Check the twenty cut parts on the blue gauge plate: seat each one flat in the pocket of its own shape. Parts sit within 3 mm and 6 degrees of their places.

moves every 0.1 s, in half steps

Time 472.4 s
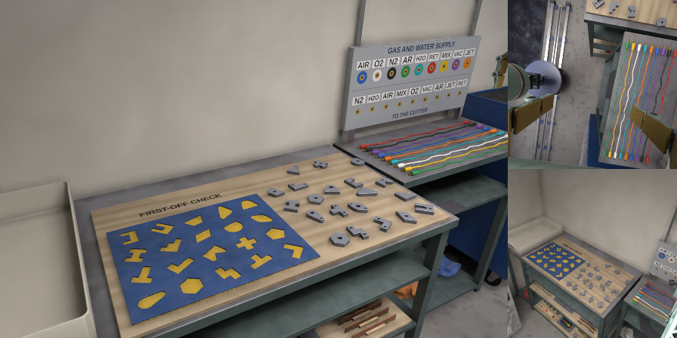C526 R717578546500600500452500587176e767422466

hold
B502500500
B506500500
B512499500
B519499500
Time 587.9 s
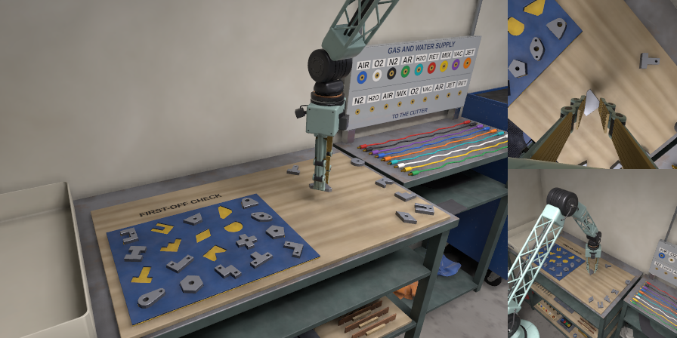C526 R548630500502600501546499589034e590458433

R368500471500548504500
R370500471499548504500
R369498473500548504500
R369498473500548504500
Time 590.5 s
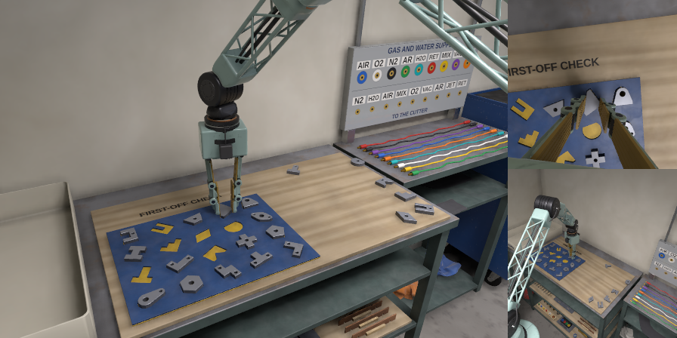C526 R480640483500600500598500521034e548481422

hold
R500502500500500500510
R500502500500500500508
hold
hold
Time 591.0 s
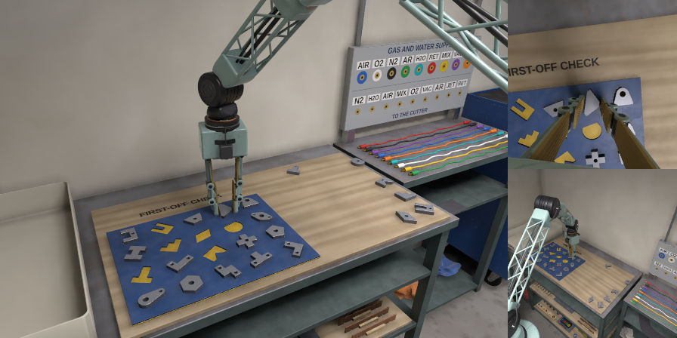C526 R480640483500600500598500521043e548481422

R500494500
R500488500
R503474499
R507460498
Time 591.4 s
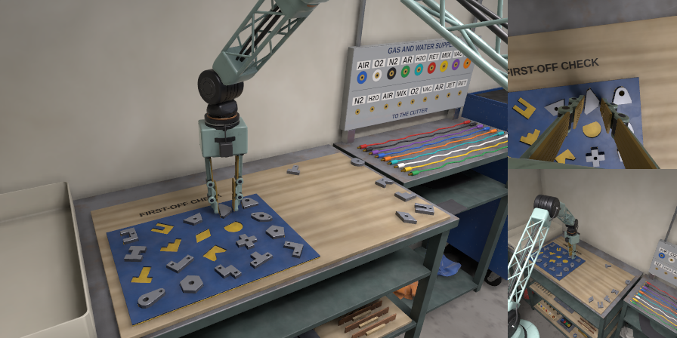C526 R480638483500600500598500521043e549479422

R527456497500500500497
R553470496
R582488492
R607496488
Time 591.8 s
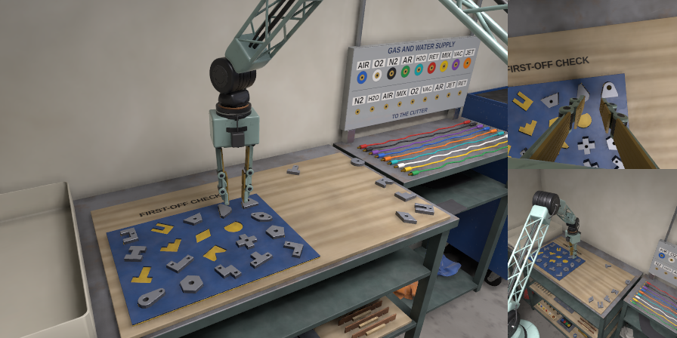C526 R490632482500600500598500521040e556471420

R626498489
R633498487
R635500488
R635498486
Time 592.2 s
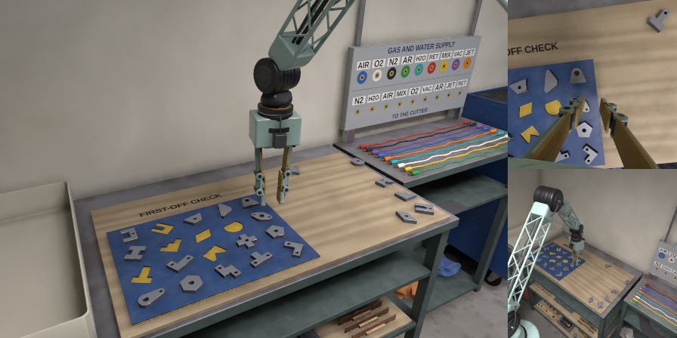C526 R516631480498600501598502521040e571460421

R635500486
R635500486
R635500488
R635500488
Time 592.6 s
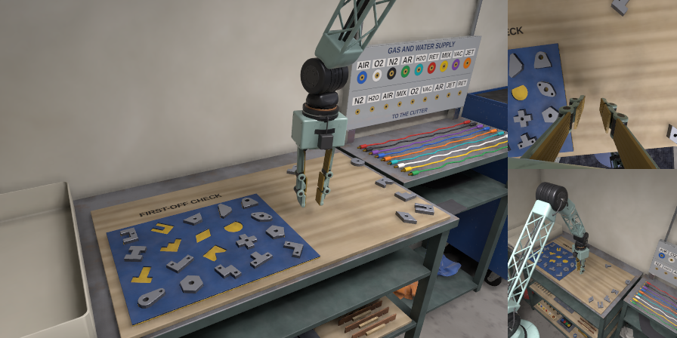C526 R544631479498600501598502521040e586451422

R635500488
R635500488
R635500486498498495500
R635500486
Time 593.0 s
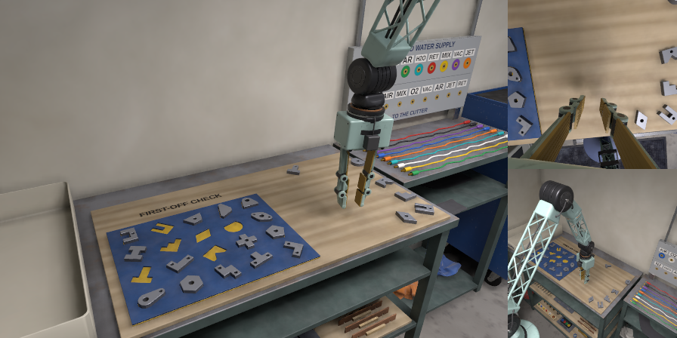C526 R572631477498600500598502522040e601445424

R635500488
R633500487
R617502490
R597502491
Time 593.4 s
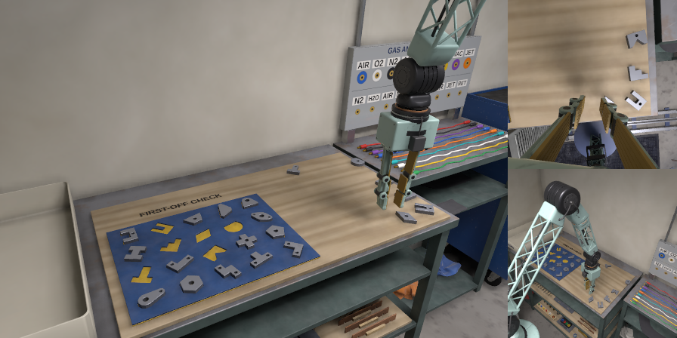C526 R598631475498600500598502522040e617441425

R568510495
R539522497
R517524500
R504520501
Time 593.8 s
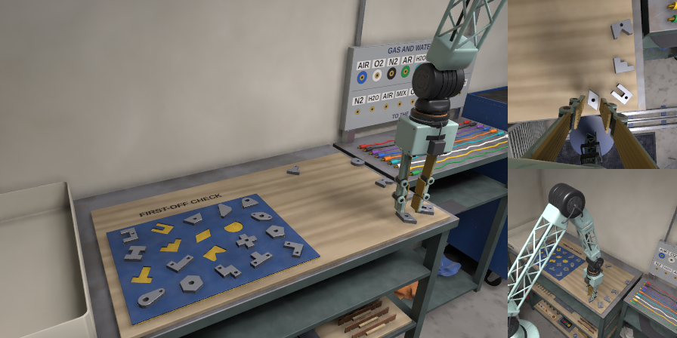C526 R608635475499600500598501522040e622443428

R500510500
hold
hold
hold
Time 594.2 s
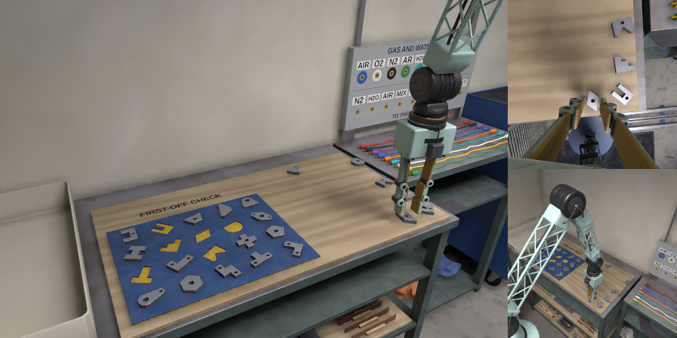C526 R608636474500600500598500522040e621443429

R499508502
R501518503
R501524503
R500520500
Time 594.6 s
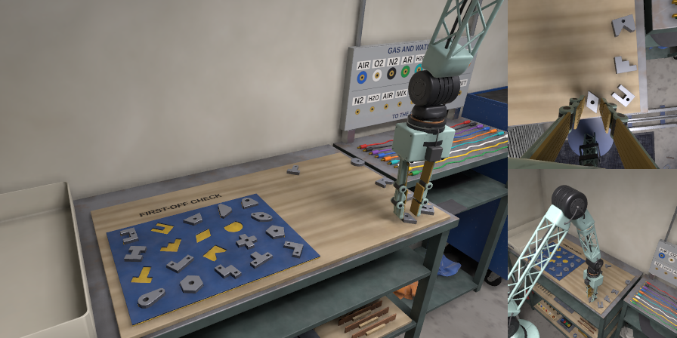C526 R608639475500600499598500522040e621446432

R501512498
R500506500502500501481
R500502500
hold
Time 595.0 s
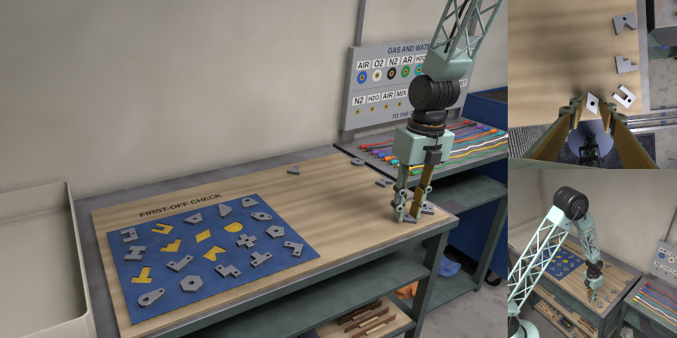C526 R608641475500600500598500522037e620447433

hold
hold
hold
hold
R500492500
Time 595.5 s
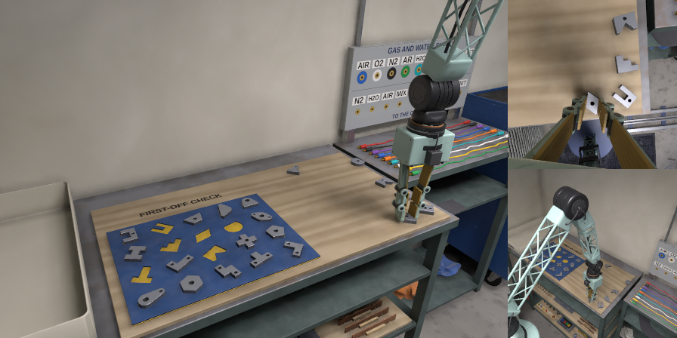C526 R608641475500600500598500522029e620447433

R500482500
R494462498500502500500
R485450499500504500500
R461452496498508499500
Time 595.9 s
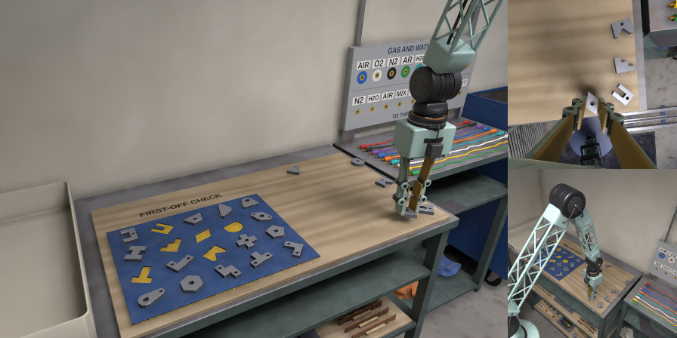C526 R607634474500600500598500520029e621442428

R434468495498514499500
R403486490498520499500
R383496487500524500500
R369500486501526503500
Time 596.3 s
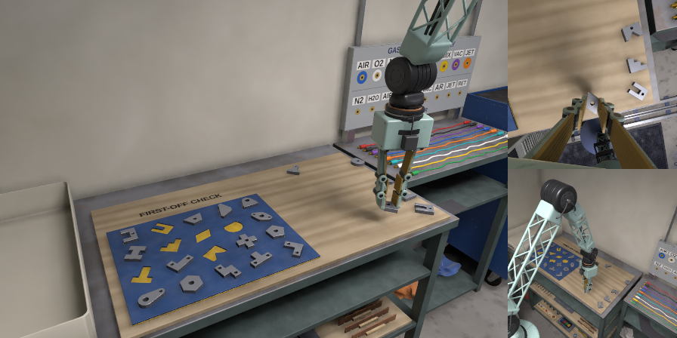C526 R589630472502600500600498507029e610441422

R364500486500528504500
R364500486500528504500
R363500486500528506500
R363500484500528504500
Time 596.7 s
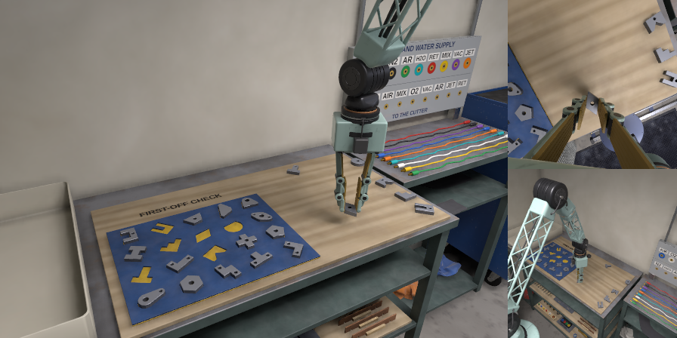C526 R562630468502600500599498487029e593444417

R365500484500528506500
R364502486500528506500
R364502486500528506500
R364500486500530504500
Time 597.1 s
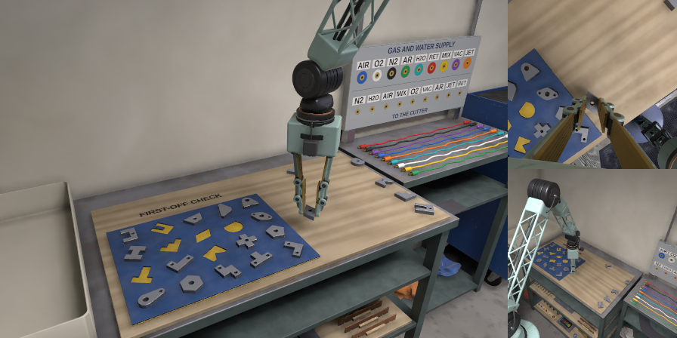C526 R535630464502600500594498467029e578449413

R364500486500530504500
R364500486500528504500
R364502486500528506500
R363502486500528506500
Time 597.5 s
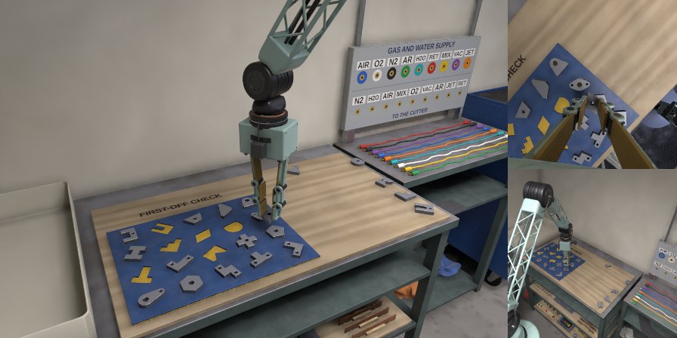C526 R507630460503600500586498448029e563456409

R362502487500528506500
R366502487500528504500
R373504487500528504500
R391514490502524505500
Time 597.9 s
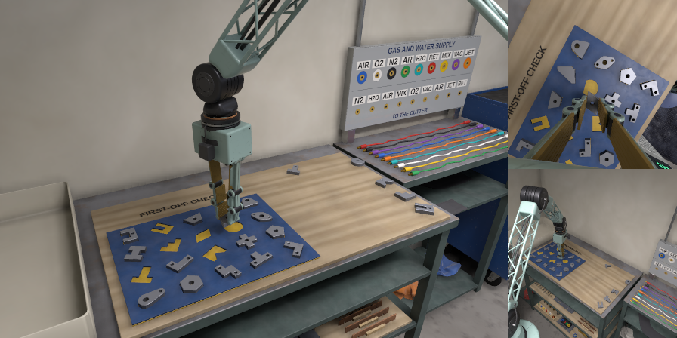C526 R480630456503600499573497432029e549466405

R413524493502518507500
R446530495502510507500
R475534499
R493526502500502504500
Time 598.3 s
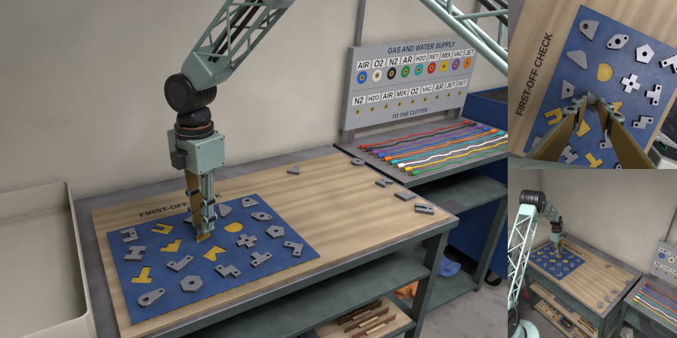C526 R467635454501600500567499426029e541474404

R499518502
hold
hold
hold
R500502500
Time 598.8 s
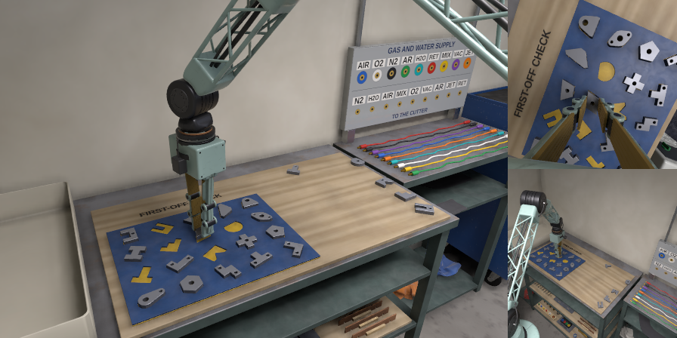C526 R467637455500600500567500425029e541475405

R500506500
R500510500
R500510500
R500508500
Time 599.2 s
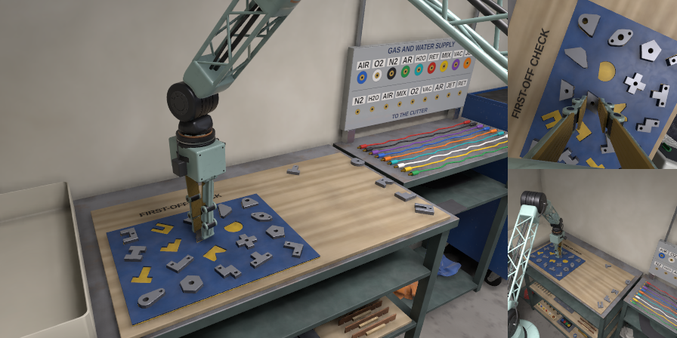C526 R467639455500600500567500425029e540476406

R500506500
hold
hold
R500502500500500500510
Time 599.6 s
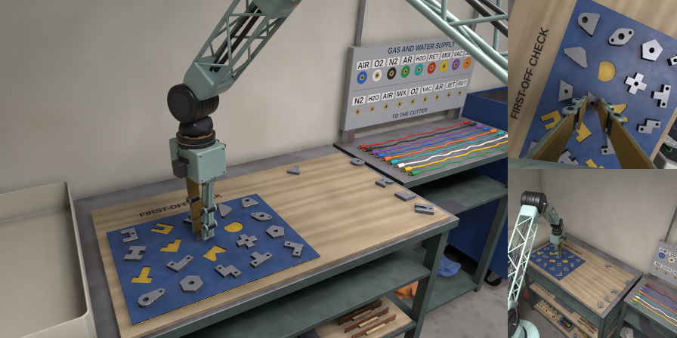C526 R467640455500600500567500425029e540476406

R500502500500500500508
hold
hold
R500498500
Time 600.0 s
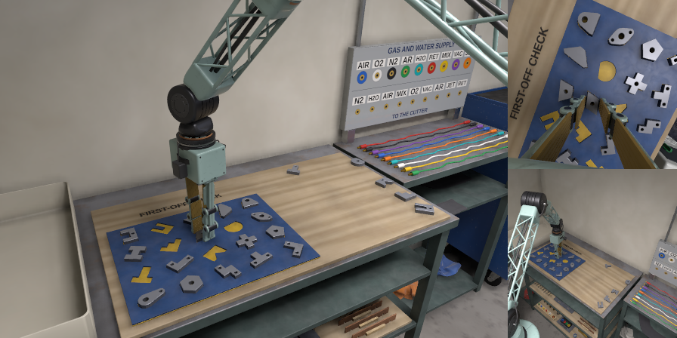C526 R467640455500600500567500425037e540476406

R500492500
R500482500
R506466502
R515456506500500500515
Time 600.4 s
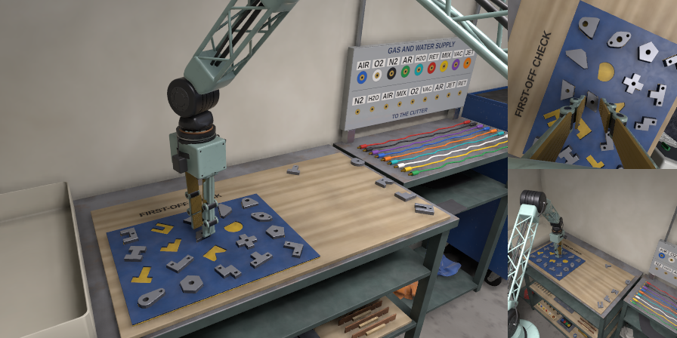C526 R468635455500600500567500425037e541474405

R538462512
R563478519498502499500
R595494526498504499500
R613498533498504499500
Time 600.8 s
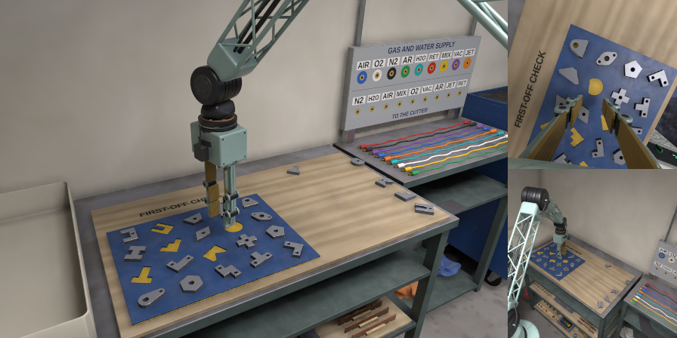C526 R483632460499600500565500424052e549467407

R627498538500504500500
R630500539501506498500
R633500538
R631500538500504496500
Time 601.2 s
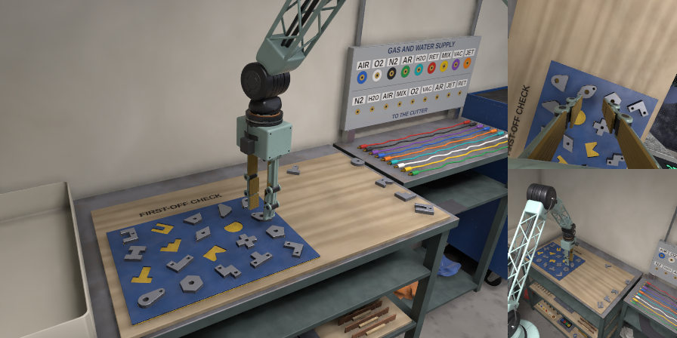C526 R509631468498600500563501422052e564459413

R633500538500506496500
R633500538500506496500
R630500539500504496500
R633500538500504496500
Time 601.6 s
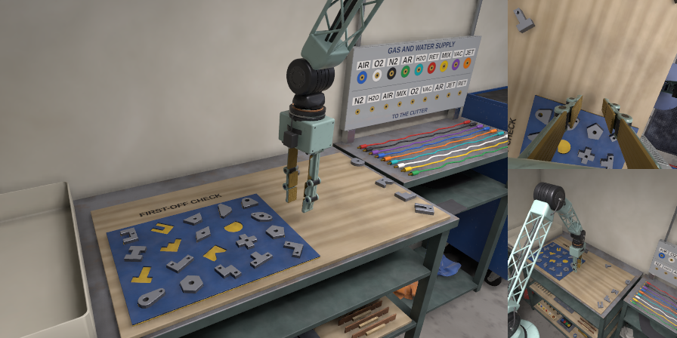C526 R535631477498600500560501420052e579453420

R630500539500506496500
R632498540500506496500
R630500539500504496500
R630502539500504496500
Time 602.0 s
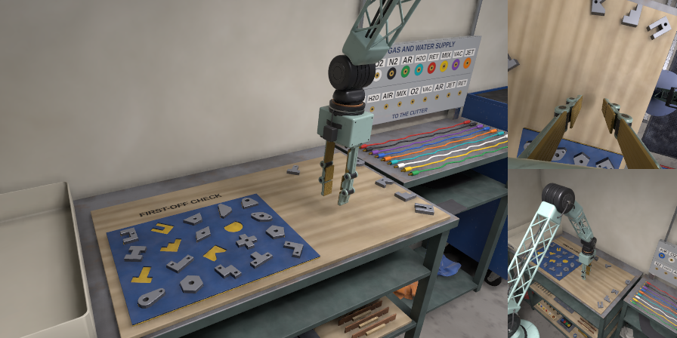C526 R562631486498600499557501418052e595450427

R633502538501506496500
R632500540502506494500
R632500540
R630500539500504496500
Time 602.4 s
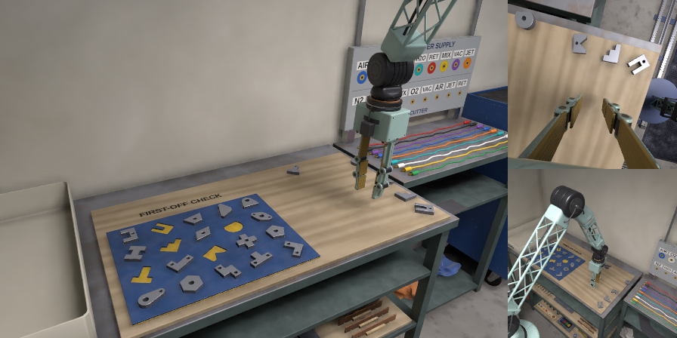C526 R589631495498600500555501416052e610449433

R630500539500506496500
R625500537
R606502531501504496500
R585506525
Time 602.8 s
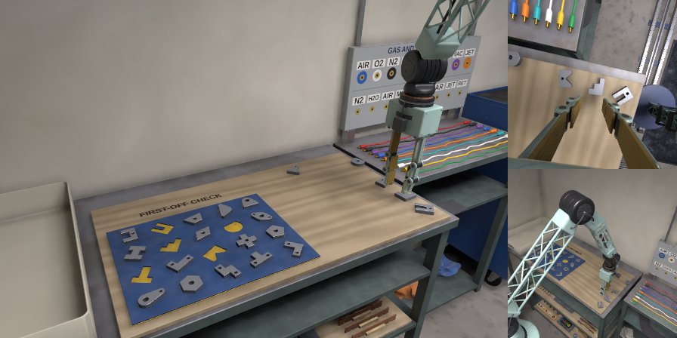C526 R612632502498600499552501414052e626449438

R551514517
R526522510
R508522503
R502516501
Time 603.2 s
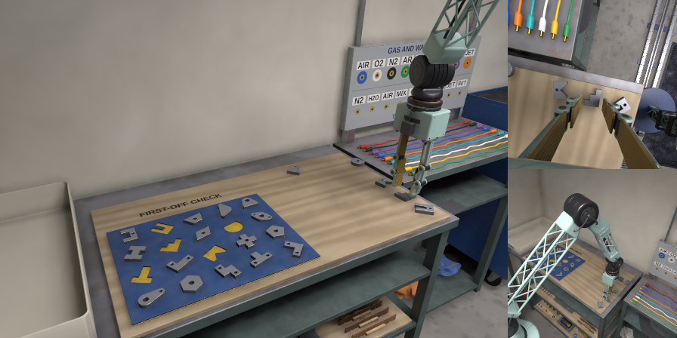C526 R617635504499600499552500414052e630452441

R497508501
hold
R500500500501500498500
hold
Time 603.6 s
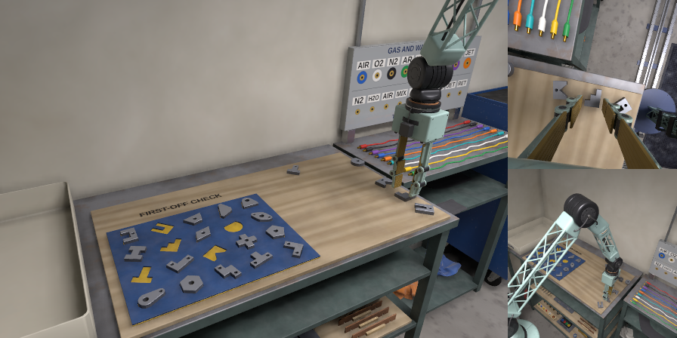C526 R617636504500600500552500414052e629452442

hold
R502508501
R502518501
R502524501
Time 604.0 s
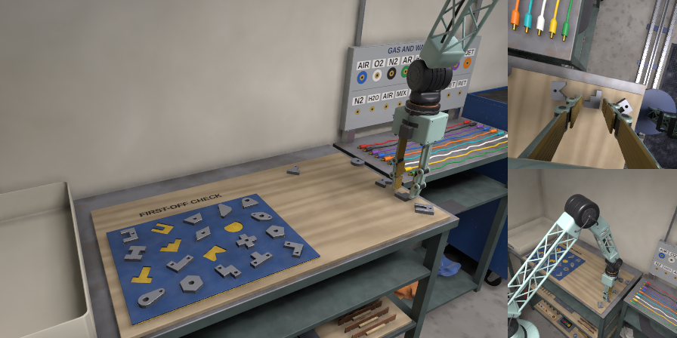C526 R617638505500600500552500414052e629453443

R500520500
R500512500
R500508500500500500481
hold
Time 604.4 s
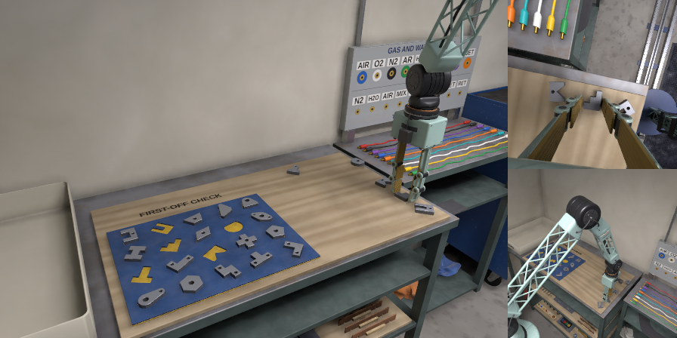C526 R617641504500600500552500414052e628455445

hold
hold
hold
hold
R500498500
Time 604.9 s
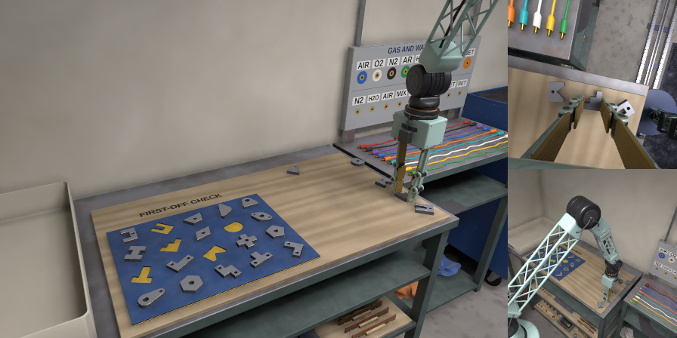C526 R617641504500600500552500414041e628455445

R500492500
R498482499
R494462498
R485448494500498500500
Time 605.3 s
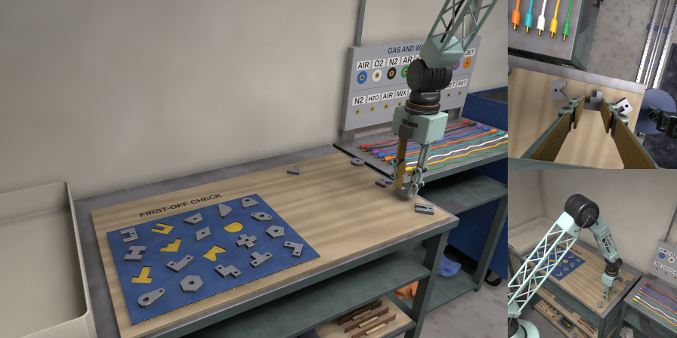C526 R617636504500600500552500414041e629453442

R462450486500494500500
R433468480498490499500
R400486470498484499500
R380494462498480499500
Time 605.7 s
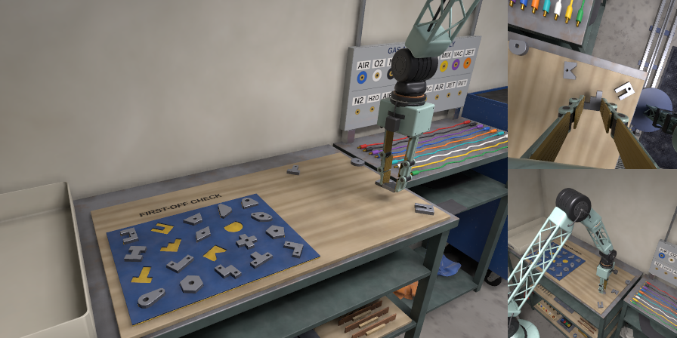C526 R602630499501600500559499419041e621448435

R369500456500478500500
R365500457499478502500
R363500456499478504500
R363500456498478506500
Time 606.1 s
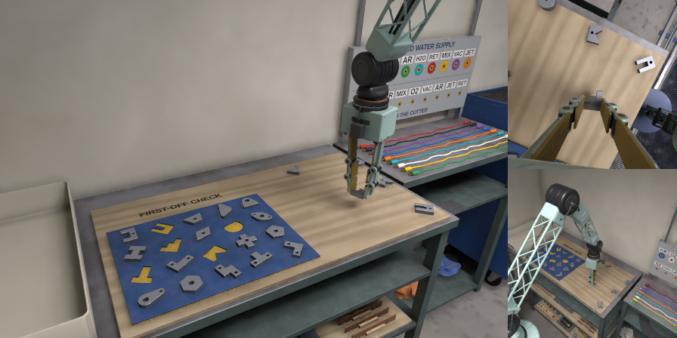C526 R574630489502600500571499429041e604448429

R363502456498476506500
R363500456498476506500
R363500456499478504500
R363498456499478504500
